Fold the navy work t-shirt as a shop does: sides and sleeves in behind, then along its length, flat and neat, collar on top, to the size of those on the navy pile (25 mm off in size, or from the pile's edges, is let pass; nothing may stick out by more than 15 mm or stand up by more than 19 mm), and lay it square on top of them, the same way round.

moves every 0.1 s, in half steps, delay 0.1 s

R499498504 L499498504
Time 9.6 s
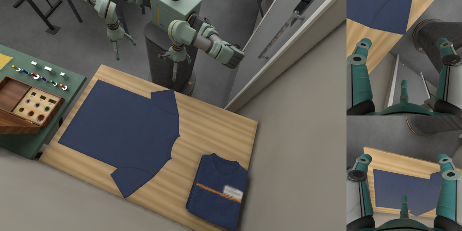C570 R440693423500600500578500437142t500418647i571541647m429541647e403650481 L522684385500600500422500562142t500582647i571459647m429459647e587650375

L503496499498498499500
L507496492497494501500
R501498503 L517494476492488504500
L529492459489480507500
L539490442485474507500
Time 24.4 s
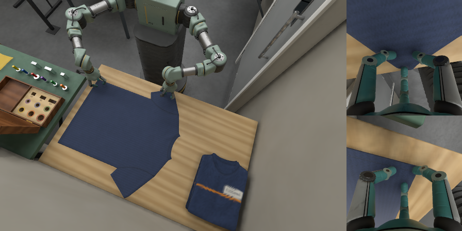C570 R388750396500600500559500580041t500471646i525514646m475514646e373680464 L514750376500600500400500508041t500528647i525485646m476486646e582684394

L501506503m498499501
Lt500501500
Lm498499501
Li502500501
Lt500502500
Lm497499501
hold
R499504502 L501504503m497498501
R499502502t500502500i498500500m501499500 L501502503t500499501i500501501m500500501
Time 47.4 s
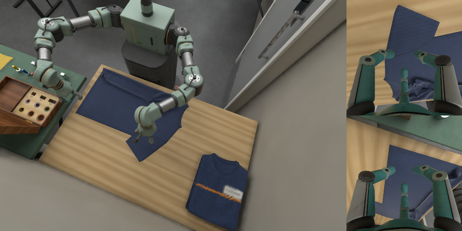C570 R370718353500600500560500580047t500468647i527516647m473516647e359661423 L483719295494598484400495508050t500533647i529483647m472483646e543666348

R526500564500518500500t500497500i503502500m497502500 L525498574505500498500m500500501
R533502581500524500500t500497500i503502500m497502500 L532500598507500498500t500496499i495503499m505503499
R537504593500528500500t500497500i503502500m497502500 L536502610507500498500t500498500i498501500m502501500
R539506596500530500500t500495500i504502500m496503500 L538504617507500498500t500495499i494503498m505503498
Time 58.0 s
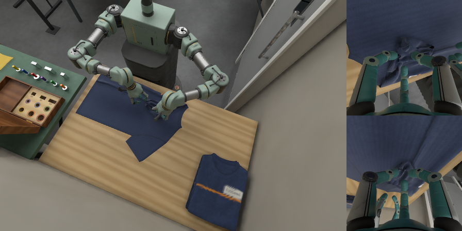C570 R470731354524597491559493580014t500482643i511507642m488507642e393677392 L500731333476597510403476507032t500525646i521488646m479488646e577679358

Rt500494504i510505505m491505505 Lt500497499i497502499m504502499
Rt500496502 Lt500503502i505497502m495497502
L499498502
R499498502 L499498502
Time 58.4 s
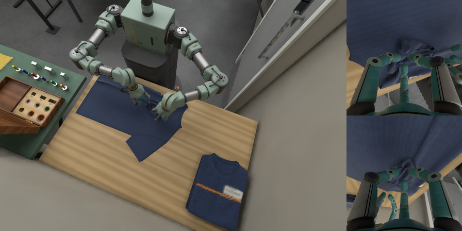C570 R471731354524597490559494581029t500477646i520511646m481511646e394678392 L500731332476597510403475507028t500523646i518489646m482489646e577680358

hold
R499500502i500501500 L499498502m500500501
R500502500i499500500 L499502502
R501510498t500502500i497498499m503498499 L497508501t500497499i498501499m502501499
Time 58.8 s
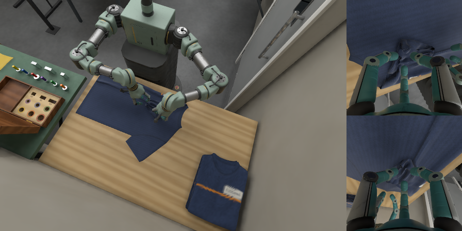C570 R471732354524597490559494581031t500476646i520512647m480512647e395678392 L500732332476597510403475507032t500524647i521488646m480488647e577680358

R502518494t500506498i491495496m509495496 L496516499t500493497i493504497m507504496
R505528491t500501500i499499500m501499500 L495524496t500498499i499501500m502501499
R506536489t500508497i490494496m510494496 L496532494t500493497i491505496m510506496
R508542488t500500501i501501502m499501502 L495536496t500501502i501499502m499499502
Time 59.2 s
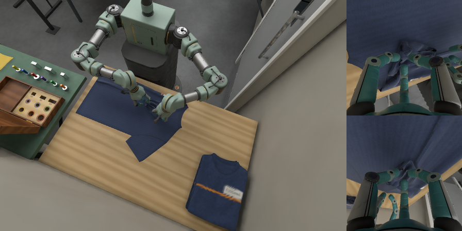C570 R472736352524597491559493581021t500480645i516509645m484509645e396681391 L499735331476597510403475506022t500519645i517490645m484491645e576682357

R508544490t500504499i495497498m505497498 L494538498t500497499i495503498m504503498
R507542492t500511496i487493493m513493493 L494536500t500489495i486508493m513507493
R508538496t500501500i499499500m501499500 L493534502t500499500i499501500m501501500
R505530498t500496502i506503503m494503503 L492526504t500495499i494503498m506504498
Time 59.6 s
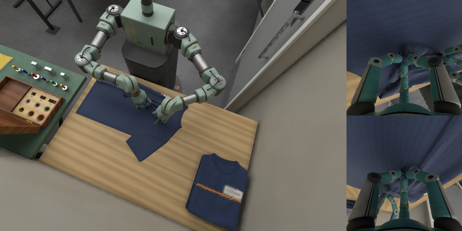C570 R473743350524597491559493581002t500489643i507504641m493504641e398686390 L499742330476597510403475507003t500511642i507496641m493496641e575685357

R504522499 L494518504t500509505i510494506m490494506
R502512501 L497510503t500506503
hold
Rm499501501 L499500504
